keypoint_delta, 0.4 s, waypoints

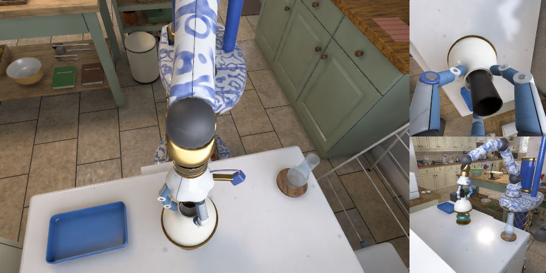R -2 528 163, 0 98 -17, -51 -15 -85, 50, tips 0 -33 146, 29 17 146, -28 16 146. Base. Camera 729, 5 83 55, 100 -6 0

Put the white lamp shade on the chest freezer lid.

R500441501493498486508502511t500510497i487492495m514492495
